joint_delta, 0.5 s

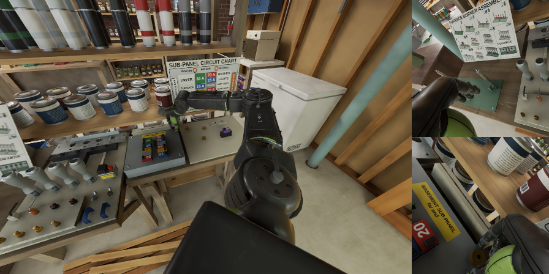R joints 102 79 -110 88 73 -49 35, 514 -526 908, 1 1 -100, 95 -31 0, 16, tips 14 25 125, 15 68 126, 7 44 72, -10 42 64, -21 40 57. L joints 101 30 -68 85 67 -96 49, 574 138 1146, 0 0 -100, -100 0 0, 96, tips 15 12 123, 21 -106 124, 4 -106 125, -13 -107 122, -28 -104 102. Torso joints 379. Base. Head -61 40. Camera 64 -76 1358, 37 -67 -64, -88 -48 0

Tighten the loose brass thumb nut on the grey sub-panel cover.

R500500500499501500499484t489513499i513487498m500500500r500500499l500500500 L500499500500500500500500 B500500500
